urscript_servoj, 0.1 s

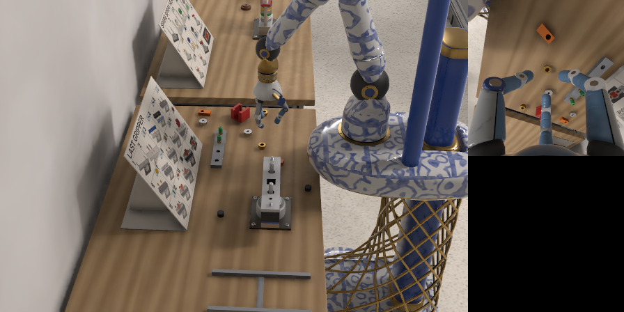R joints 5 11 -7 136 3 34 -15, 362 -60 978, 0 1 -100, 100 0 0, 47, tips 0 -32 147, 27 16 146, -27 16 146. Torso joints 595. Base. Camera 319 1696 2142, 7 -80 -60, -100 -7 -2
servoj([0.0838, 0.1888, -0.1264, 2.3664, 0.0576, 0.5913, -0.2563])
rq_move(170)
set_thumb([0.000, -0.032, 0.147])
set_index([0.027, 0.016, 0.146])
set_middle([-0.027, 0.016, 0.146])
set_torso([0.595])
set_base([0.000, 0.000, 0.0000])

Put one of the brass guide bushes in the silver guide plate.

servoj([0.2072, 0.2577, -0.1623, 2.3221, 0.0753, 0.5657, -0.4274])
rq_move(169)
set_thumb([0.000, -0.032, 0.146])
